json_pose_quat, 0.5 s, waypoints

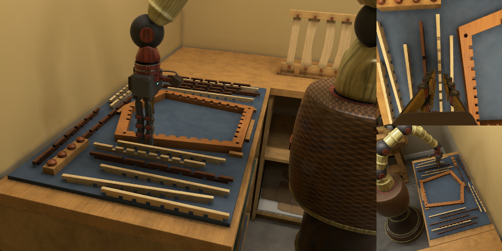R 570 255 86, 0 0 -100, 7 -100 0, 19. Base. Camera 181 1062 537, 29 -86 -42, -94 -34 4
{"arm": {"position": [0.570, 0.255, 0.086], "rotation": [0.001, -0.999, -0.034, 0.000], "gripper": 0.019}, "base": [0.000, 0.000, 0.000]}

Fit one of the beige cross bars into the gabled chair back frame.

{"arm": {"position": [0.571, 0.253, 0.039], "rotation": [-0.001, -1.000, -0.029, 0.002]}}
